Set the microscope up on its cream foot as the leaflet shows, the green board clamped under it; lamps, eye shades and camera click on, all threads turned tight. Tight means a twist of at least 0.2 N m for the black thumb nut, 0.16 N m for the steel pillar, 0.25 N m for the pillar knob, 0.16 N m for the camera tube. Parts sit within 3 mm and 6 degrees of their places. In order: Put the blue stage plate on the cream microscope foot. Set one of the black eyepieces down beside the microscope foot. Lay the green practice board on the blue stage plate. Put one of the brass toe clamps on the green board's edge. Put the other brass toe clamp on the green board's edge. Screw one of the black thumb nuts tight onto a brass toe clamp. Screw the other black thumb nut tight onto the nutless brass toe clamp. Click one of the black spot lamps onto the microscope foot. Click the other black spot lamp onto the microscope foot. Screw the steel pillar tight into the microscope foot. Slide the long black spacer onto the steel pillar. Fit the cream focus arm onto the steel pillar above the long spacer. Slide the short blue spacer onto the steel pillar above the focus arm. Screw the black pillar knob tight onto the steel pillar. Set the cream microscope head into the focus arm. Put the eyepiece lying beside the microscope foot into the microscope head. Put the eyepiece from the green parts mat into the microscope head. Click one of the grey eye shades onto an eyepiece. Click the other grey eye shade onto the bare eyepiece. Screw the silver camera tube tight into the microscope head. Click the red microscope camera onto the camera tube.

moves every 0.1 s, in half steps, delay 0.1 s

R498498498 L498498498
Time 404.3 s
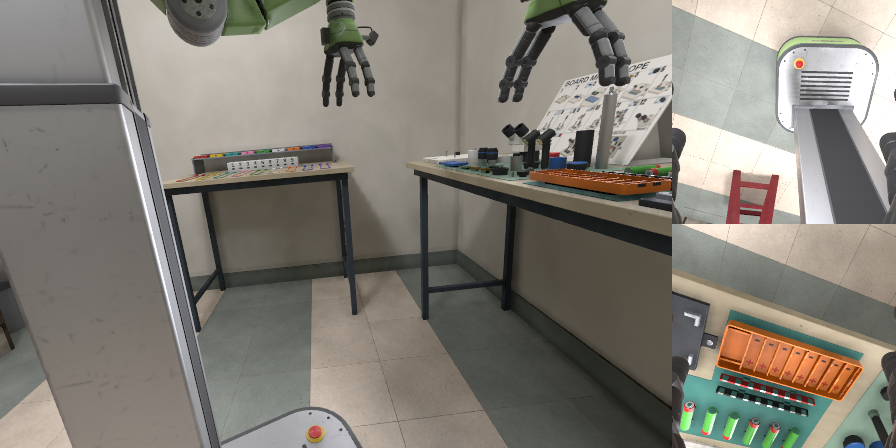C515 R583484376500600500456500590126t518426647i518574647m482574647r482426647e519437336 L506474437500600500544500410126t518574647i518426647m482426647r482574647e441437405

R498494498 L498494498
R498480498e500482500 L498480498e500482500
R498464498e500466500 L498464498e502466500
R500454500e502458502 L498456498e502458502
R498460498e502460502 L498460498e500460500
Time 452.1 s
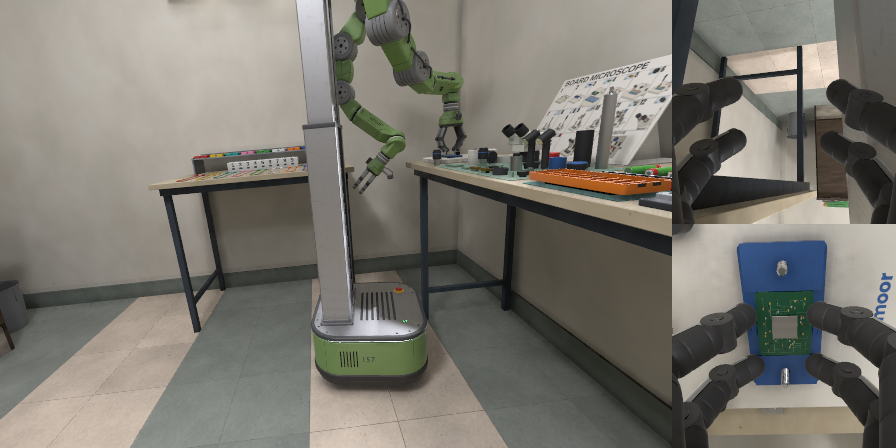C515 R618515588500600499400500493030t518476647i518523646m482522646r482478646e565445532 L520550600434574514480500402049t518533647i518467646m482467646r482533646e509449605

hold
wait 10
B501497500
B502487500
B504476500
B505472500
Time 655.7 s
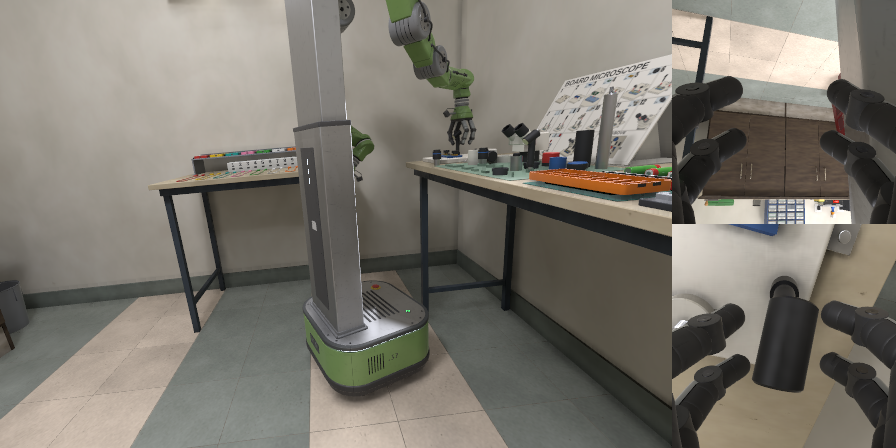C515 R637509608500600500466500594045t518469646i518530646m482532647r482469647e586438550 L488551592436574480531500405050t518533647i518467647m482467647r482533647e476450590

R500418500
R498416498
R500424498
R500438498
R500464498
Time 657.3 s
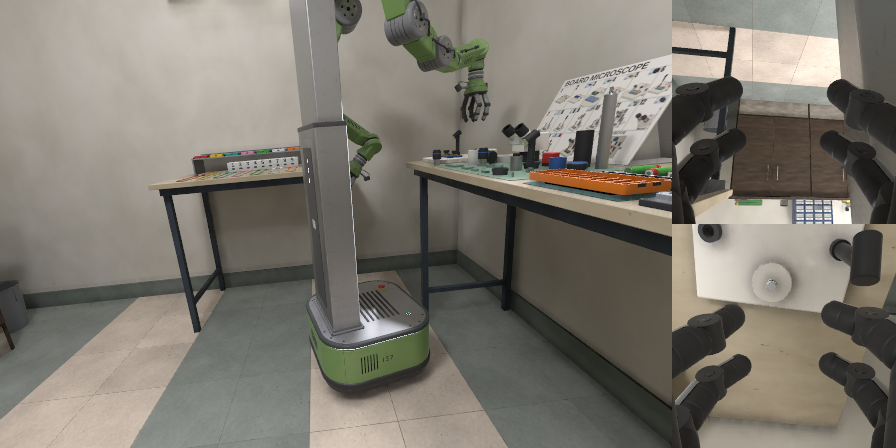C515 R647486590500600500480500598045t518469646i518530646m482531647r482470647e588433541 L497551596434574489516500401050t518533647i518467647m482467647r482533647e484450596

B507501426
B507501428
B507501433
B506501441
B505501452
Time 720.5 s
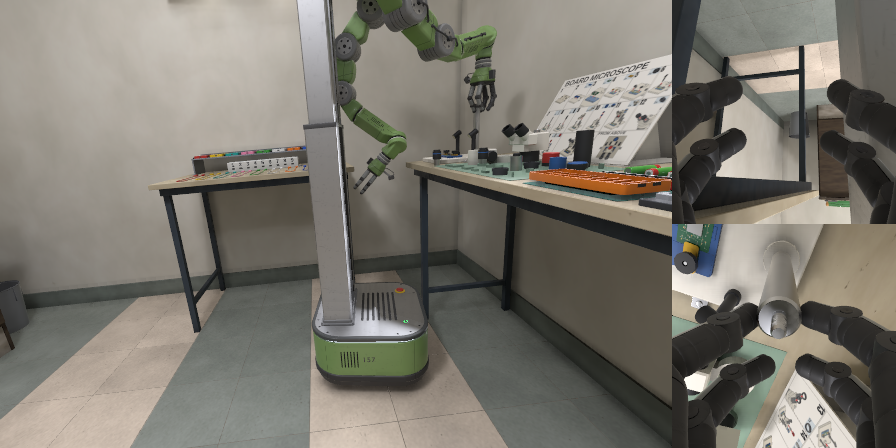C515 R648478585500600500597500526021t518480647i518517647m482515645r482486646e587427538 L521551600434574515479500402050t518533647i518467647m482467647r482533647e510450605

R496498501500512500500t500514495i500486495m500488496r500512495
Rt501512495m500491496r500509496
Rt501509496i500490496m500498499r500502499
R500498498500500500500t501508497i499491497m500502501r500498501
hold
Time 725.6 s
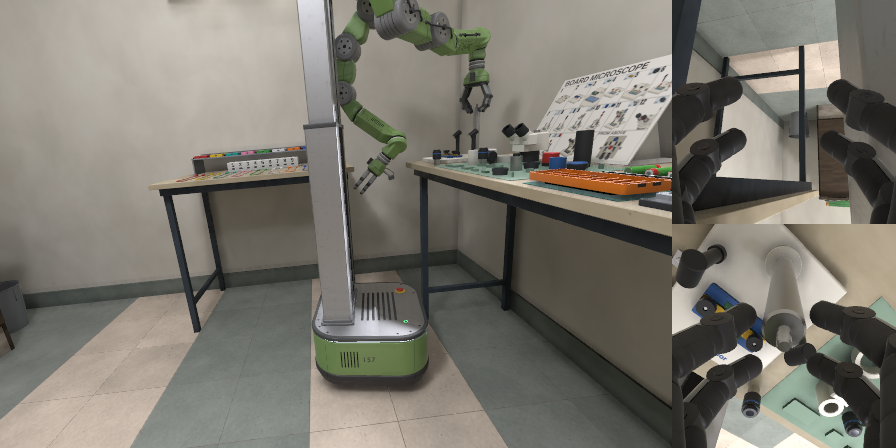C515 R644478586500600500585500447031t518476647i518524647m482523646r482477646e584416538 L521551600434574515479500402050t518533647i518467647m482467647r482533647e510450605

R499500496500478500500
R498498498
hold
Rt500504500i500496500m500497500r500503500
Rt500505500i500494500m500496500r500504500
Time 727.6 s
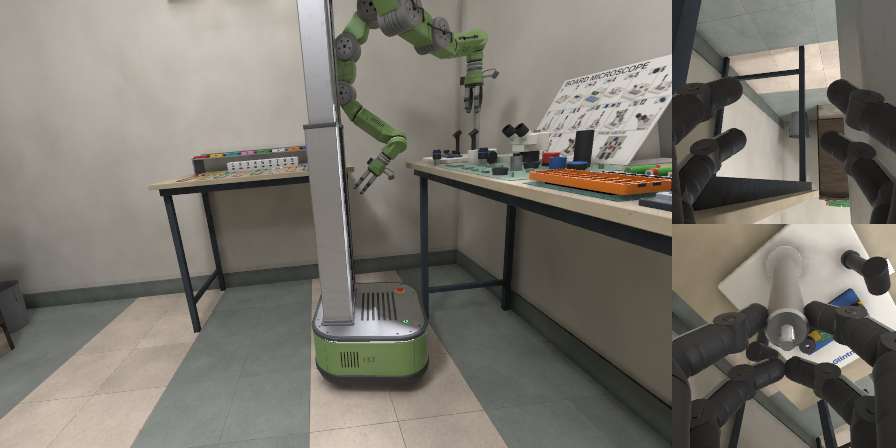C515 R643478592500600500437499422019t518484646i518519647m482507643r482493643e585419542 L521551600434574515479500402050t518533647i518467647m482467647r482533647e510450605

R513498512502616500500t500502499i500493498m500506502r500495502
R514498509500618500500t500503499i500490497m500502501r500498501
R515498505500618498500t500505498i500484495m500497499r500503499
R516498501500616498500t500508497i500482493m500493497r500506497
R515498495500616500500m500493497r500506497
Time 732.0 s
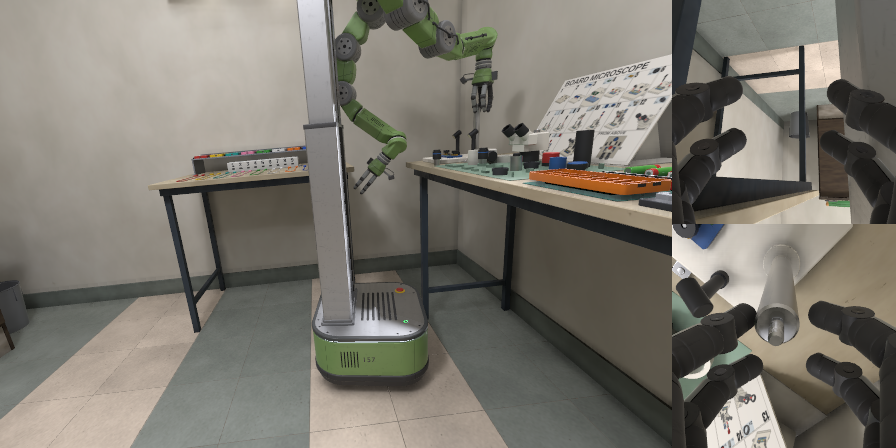C515 R650478588499600500558500582030t518477647i518523646m482522646r482478646e589422541 L521551600434574515479500402050t518533647i518467647m482467647r482533647e510450605

R499498515502392500500
R497496515500392500500
R493498514500392500500
R492498512500392500500
R488500511500392500500
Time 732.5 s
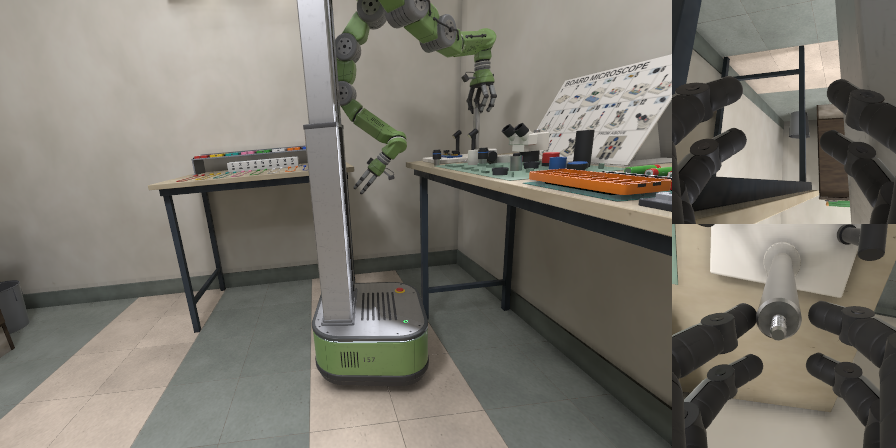C515 R650478592499600500453500588030t518477647i518523646m482522646r482478646e590417544 L521551600434574515479500402050t518533647i518467647m482467647r482533647e510450605

R486498509502394500500
R483498506502392500500
R482498504500392500500
R482498500500392500500
R481498498500392500500
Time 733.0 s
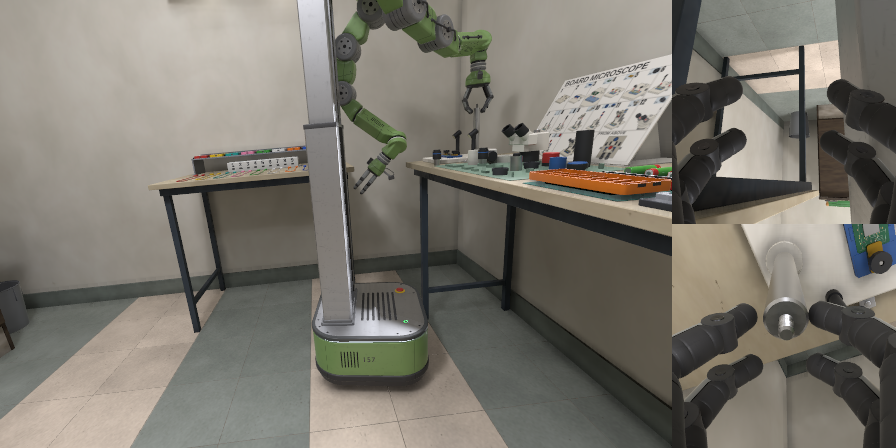C515 R647478594500600500402500518030t518477647i518523646m482522646r482478646e588417544 L521551600434574515479500402050t518533647i518467647m482467647r482533647e510450605

R480498494500394500500
R484498491500398500500
R488500492500432500500
R495500497500474500500
R498498498
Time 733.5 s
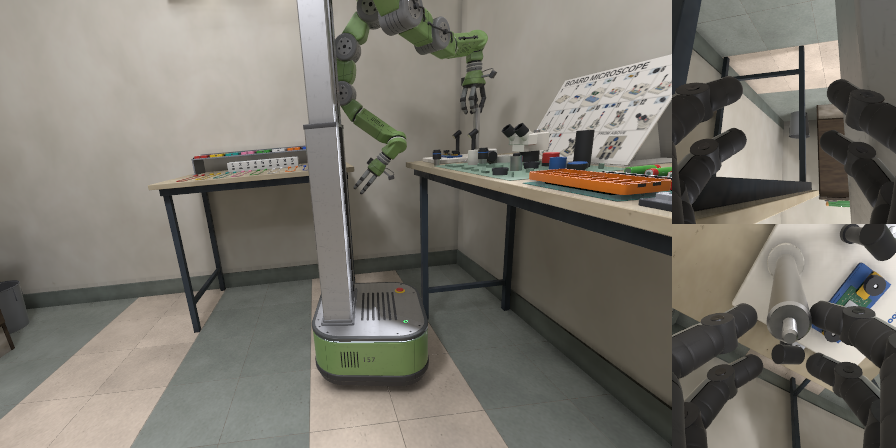C515 R643478593500600500424500435030t518477647i518523646m482522646r482478646e585419543 L521551600434574515479500402050t518533647i518467647m482467647r482533647e510450605

hold
Rt500503500m500499500r500502500
Rt500506500m500496500r500504500
Rr500504500
Rt500506500m500496500r500504500
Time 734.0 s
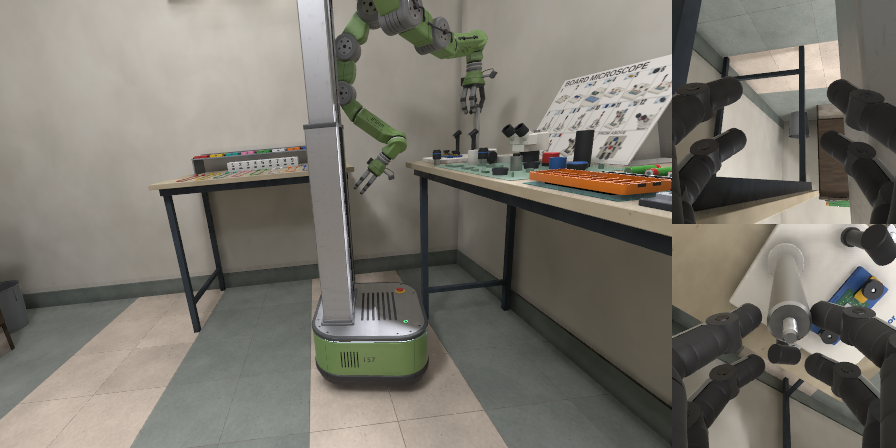C515 R643478594500600500425500434026t518482647i518523647m482520646r482480646e585419543 L521551600434574515479500402050t518533647i518467647m482467647r482533647e510450605

Rt500506500m500496500r500504500
Rt500506500m500496500r500504500
Rt500500499m500496500r500504500
Rm500496500r500504500
Rm500496500r500504500
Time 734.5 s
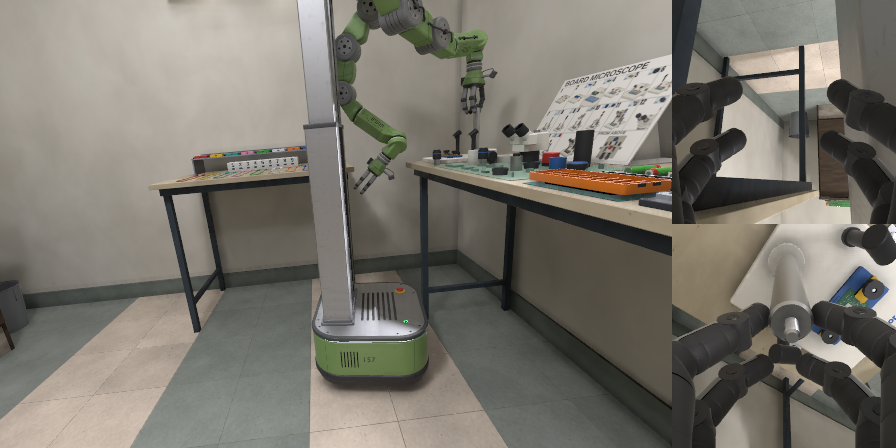C515 R643478594500600500425500434024t518484647i518524647m482514646r482486646e585419543 L521551600434574515479500402050t518533647i518467647m482467647r482533647e510450605

Rm500496500r500505500
Rm500496500r500505500
Rm500496500r500505500
Rm500496500r500505500
Rm500496500r500505500
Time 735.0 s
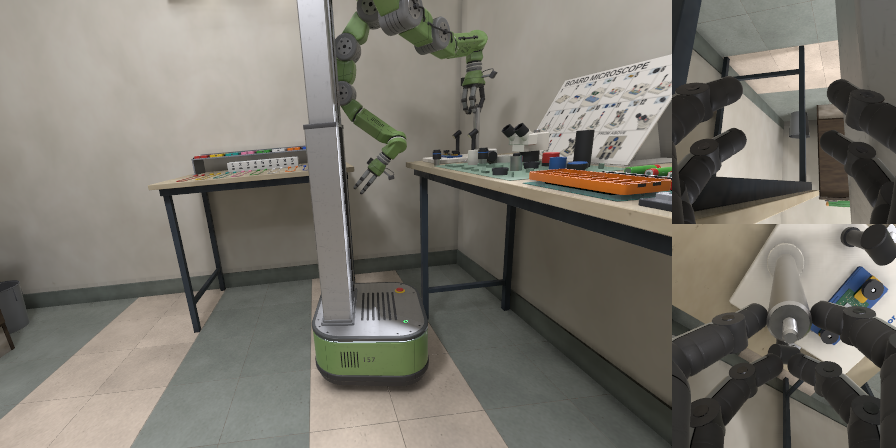C515 R643478594500600500425500434024t518484646i518523647m482509646r482492647e585419543 L521551600434574515479500402050t518533647i518467647m482467647r482533647e510450605

Rm500495500
Rt500510496i500485495m500486493r500514493
Rt500521490i500469486m500472482r500528481
Rt501530483i500458476m500461469r500539468
R500498498502504500500m500463471r500538470
R504498501502542500500i500459477
R511498504500588500500t500528484m500463472
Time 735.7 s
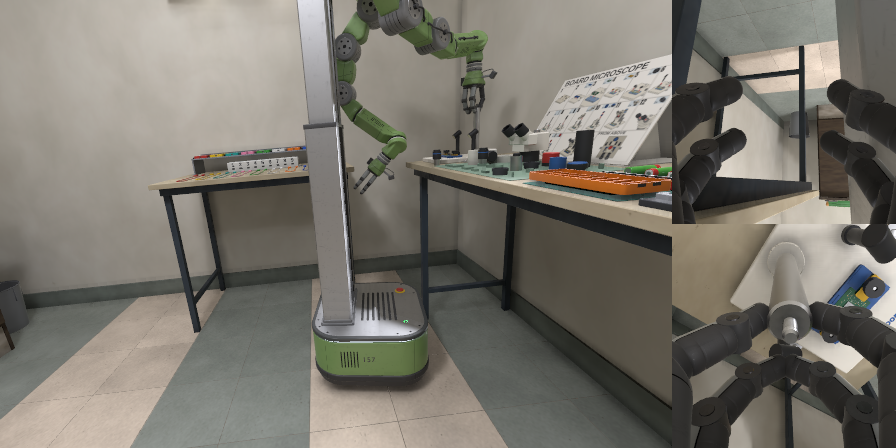C515 R643478594500600500422500438018t519486645i518520645m482505645r482496645e585419543 L521551600434574515479500402050t518533647i518467647m482467647r482533647e510450605

R515498503500612500500
R515498501500616498500
R514498497500616498500
R513498493500616500500
R511498492500616500500
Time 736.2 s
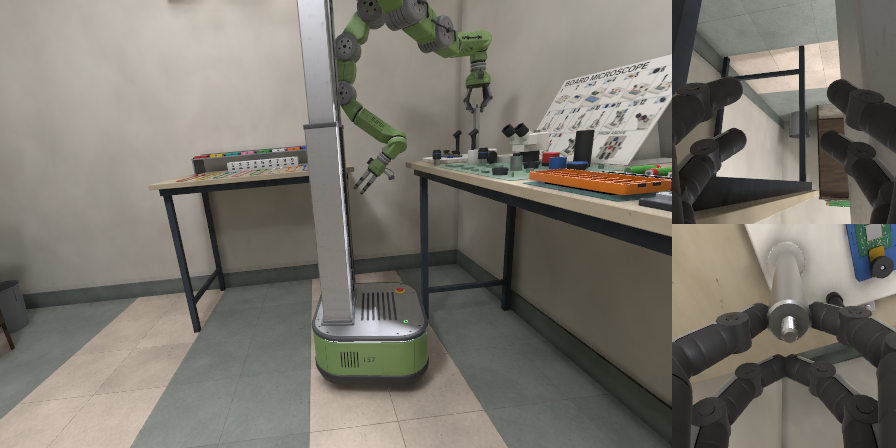C515 R649478594500600500410500544018t519486645i518520645m482505645r482496645e589417544 L521551600434574515479500402050t518533647i518467647m482467647r482533647e510450605

R508498490500616500500
R506498489502616500500
R504496487502616500500
R499498486500616500500
R498498488500612500500
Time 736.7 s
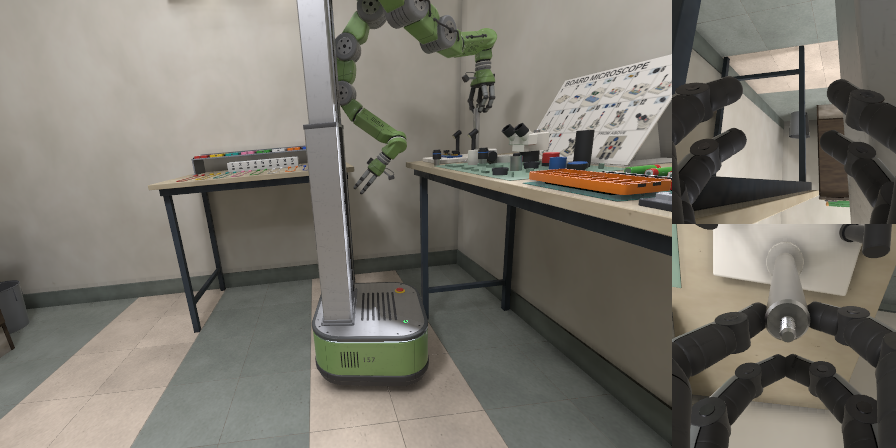C515 R651478589500600500496500600018t519485646i518519645m482505645r482496645e590419542 L521551600434574515479500402050t518533647i518467647m482467647r482533647e510450605

R497498495500574500500i501461478
R498498500500530500500
hold
hold
R496496499502528498500
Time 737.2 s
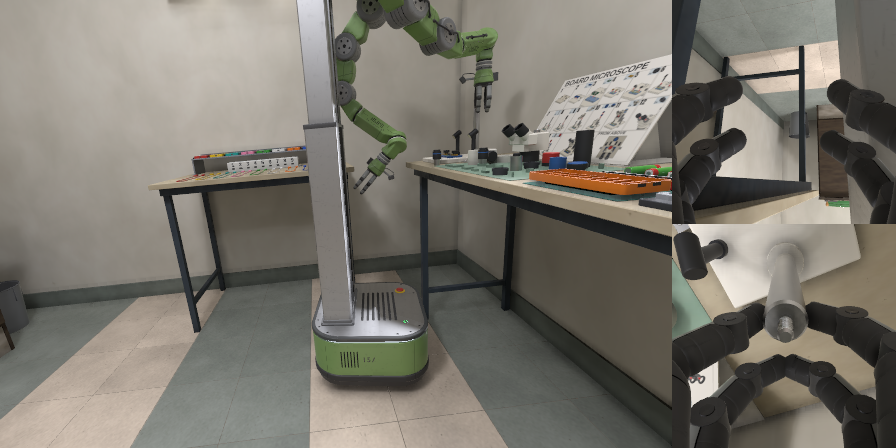C515 R650478588499600500529500596018t518485646i518518645m482505645r482496645e590420541 L521551600434574515479500402050t518533647i518467647m482467647r482533647e510450605

R495496495502552498500i501463479
R495498497502540500500
hold
R498496502500504500500i501462478
hold
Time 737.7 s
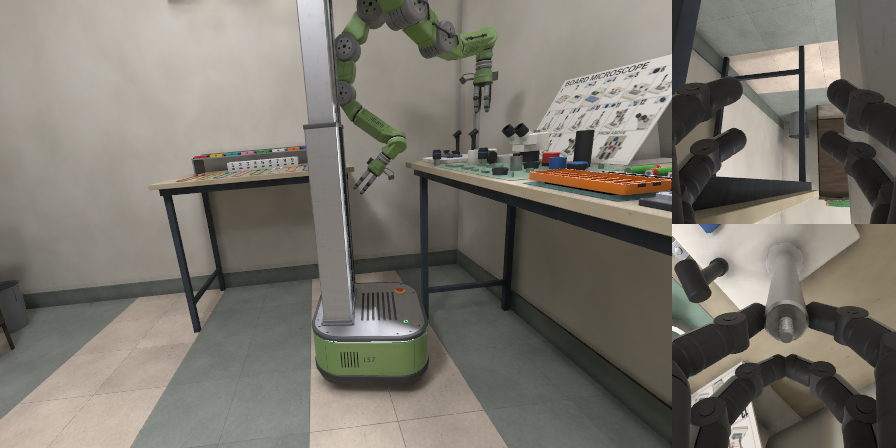C515 R650478587500600500552500585018t518485646i518519645m482505645r482496645e589423540 L521551600434574515479500402050t518533647i518467647m482467647r482533647e510450605

hold
R496498499502534500500
R493498493502568498500t500530483i501462478
R491498494500584498500i501462479
R489498496500586500500i501462478
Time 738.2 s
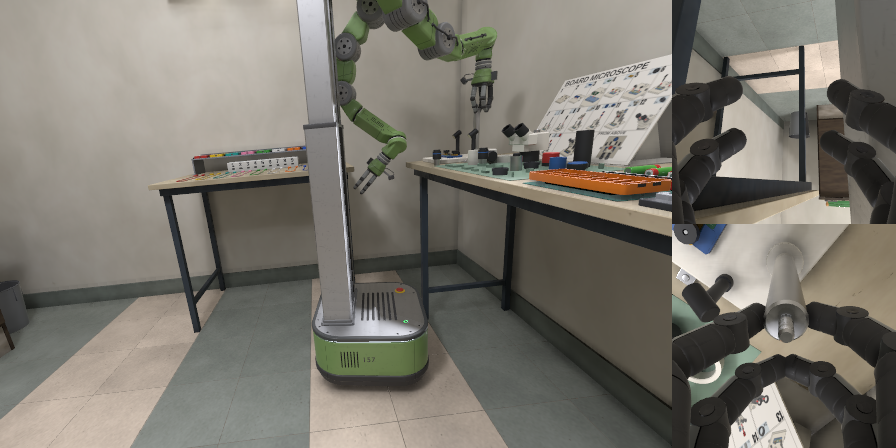C515 R649478585500600500577500564018t518485646i518519645m482505645r482496645e588424539 L521551600434574515479500402050t518533647i518467647m482467647r482533647e510450605

R489498496500586500500i501462479
R489498498500578500500i501462478
R494498499500550498500i501462479
R500498500502520498500i501462478
Ri501462479
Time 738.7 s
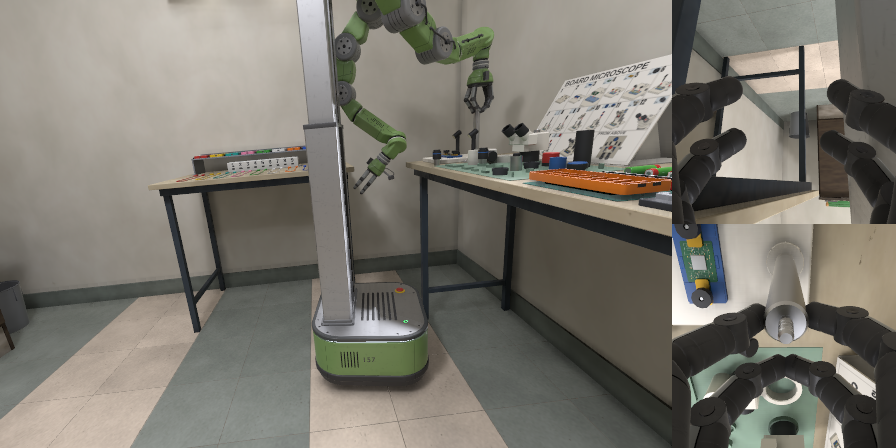C515 R646478585500600500600500508018t518485646i518519645m482505645r482496645e586428538 L521551600434574515479500402050t518533647i518467647m482467647r482533647e510450605

Ri501462478
R500500500500500500500i501462478
Ri501462478
Ri501462478
Ri501462478
Rt500526486i501467483m500467477r500533476
Rt500511495i501485494m500485492r500515492
Rt500499500i500500501m500501500r500499500
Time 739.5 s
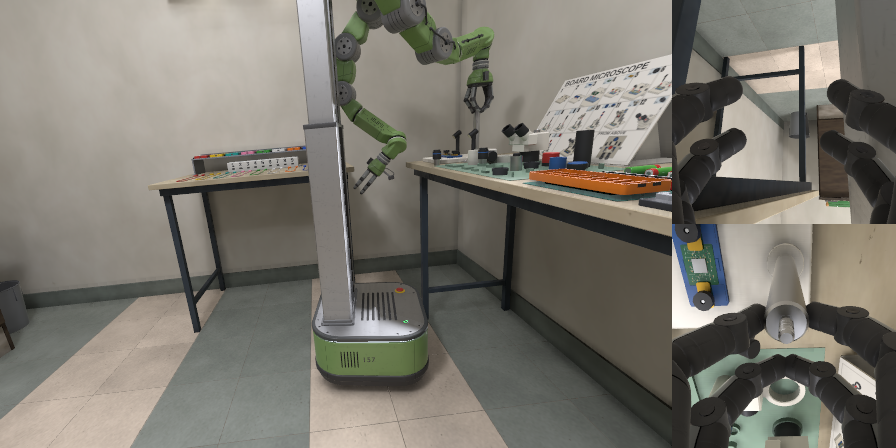C515 R646478585500600501600500506019t518484646i518519646m482505645r482496645e586428538 L521551600434574515479500402050t518533647i518467647m482467647r482533647e510450605

Rt500499500i500501500m500502500r500498500
R500500498t500499500i500502500m500503500r500497500
Rt500499500i500502500m500503500r500497500
Rt500497500i500505500m500505500r500495500
Rt501493499i500507500m500513500r500487500
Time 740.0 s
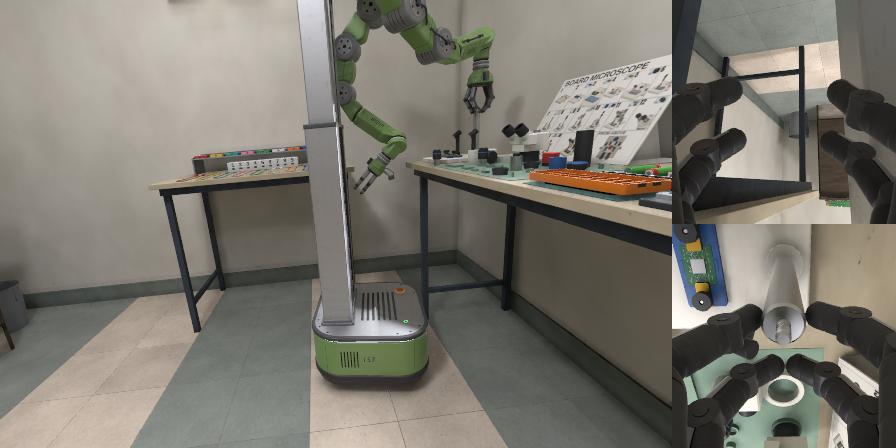C515 R646479585500600500600500507025t518481646i518521646m482509646r482492646e586428538 L521551600434574515479500402050t518533647i518467647m482467647r482533647e510450605

Rt501493500i500505501m500513501r500486501
Rt500497501i500501501
Rt500501501i500498501
R500498498500490500500t500503500i500496500r500498500
R504496499500476500500
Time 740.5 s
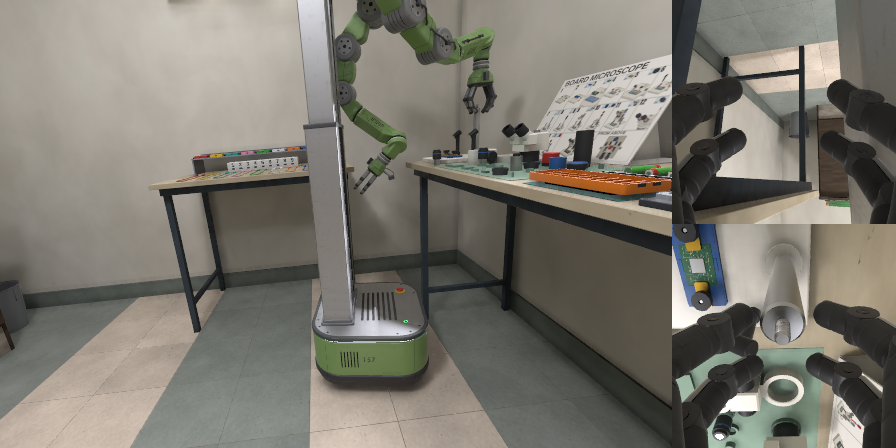C515 R646479585500600500600500508034t518475647i518525647m482522647r482478647e586428538 L521551600434574515479500402050t518533647i518467647m482467647r482533647e510450605

R509496502500444498500
R513496505500408498500
R512498508500388500500
R510498510500382500500
R509498513500382500500
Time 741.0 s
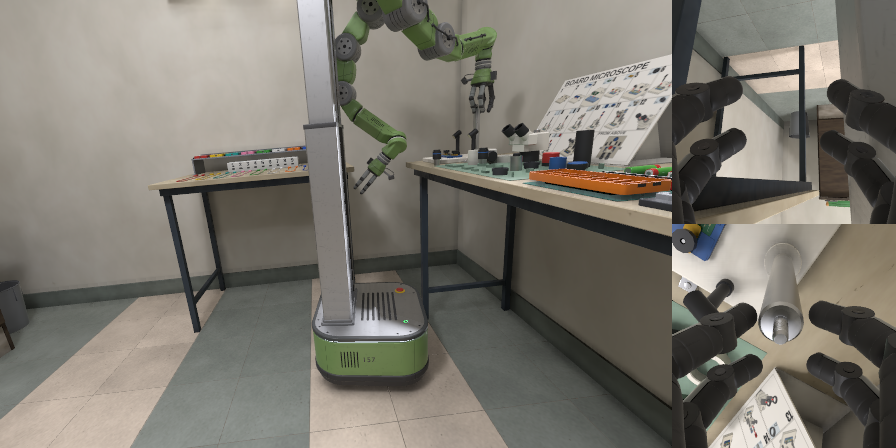C515 R650479587500600500561500579030t518477646i518523647m482523647r482477647e589423540 L521551600434574515479500402050t518533647i518467647m482467647r482533647e510450605

R505498515500384500500
R499498516502384500500
R495498515502384500500
R493498514500384500500
R491498514500382500500
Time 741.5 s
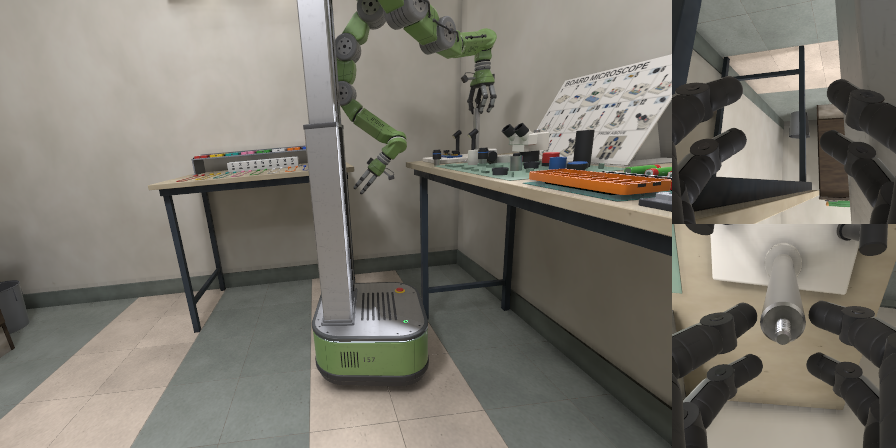C515 R650479591500600500459500591030t518477646i518523647m482523647r482477647e590418543 L521551600434574515479500402050t518533647i518467647m482467647r482533647e510450605

R486498513500382500500
R484498509500384500500
R480498504502384500500
R480498502502382500500
R479500498500384500500
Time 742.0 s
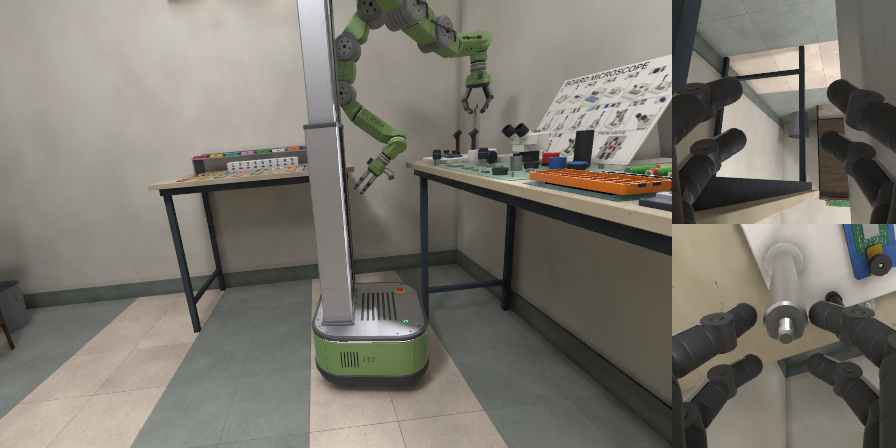C515 R647478594500600500401500516030t518477646i518523647m482523647r482477647e588418544 L521551600434574515479500402050t518533647i518467647m482467647r482533647e510450605

R480498494500384498500
R482500489500382500500
R483498487500382500500
R487498484500384500500
R488500482500384500500
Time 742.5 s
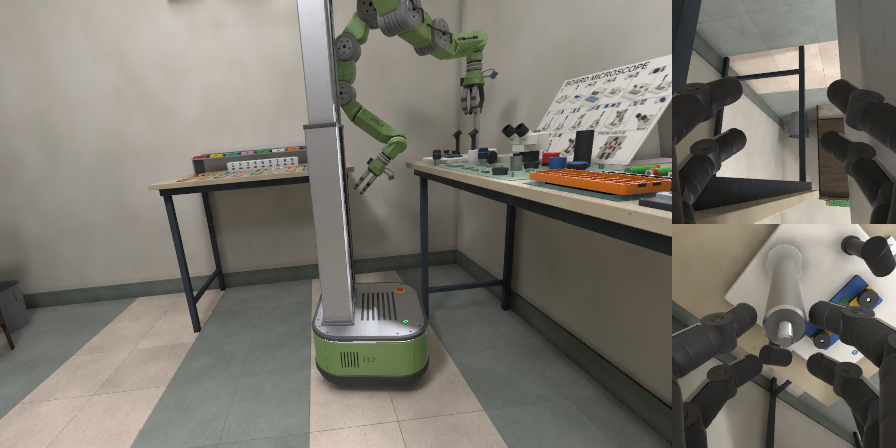C515 R642478592500600500449500414030t518477646i518523647m482523647r482477647e584420541 L521551600434574515479500402050t518533647i518467647m482467647r482533647e510450605

R494498481500382500500
R496498480500382500500
R500498482500384500500
R505500483500382500500
R509498484500384500500
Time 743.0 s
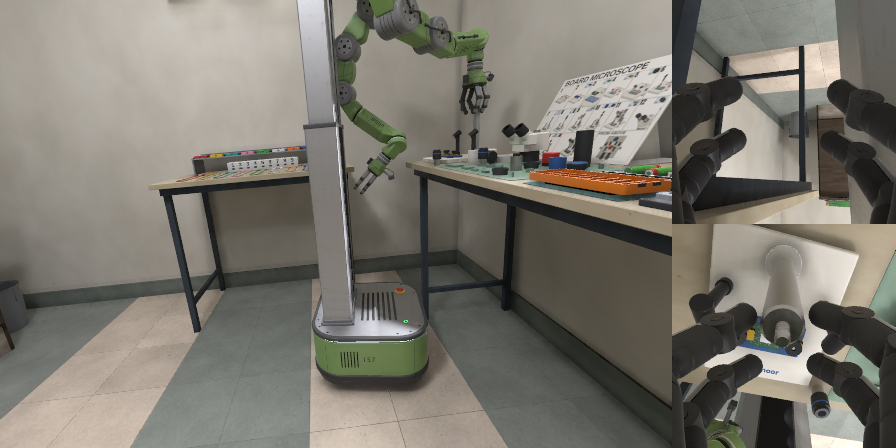C515 R642478587500600500552500415030t518477646i518523647m482523647r482477647e583419538 L521551600434574515479500402050t518533647i518467647m482467647r482533647e510450605

R511498485500386500500
R506498491500422500500
R501498496500468500500
hold
hold
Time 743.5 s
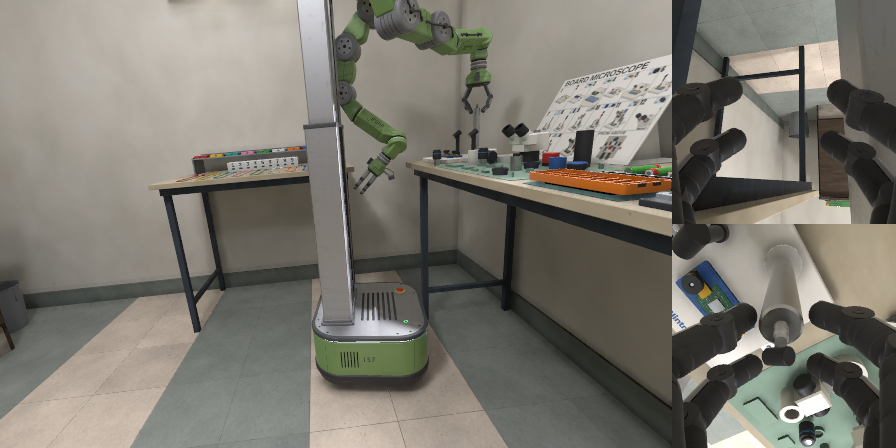C515 R644478585500600500590500456030t518477646i518523647m482523647r482477647e584416537 L521551600434574515479500402050t518533647i518467647m482467647r482533647e510450605

Rt500501500i500498500m500498500r500502500
Rt500504500i500495500m500495500r500505500
Rt500504500i500495500
Rt500504500i500495500m500495500r500505500
Rt500499500i500495500m500495500r500505500
Rt500499500i500499500m500495500r500505500
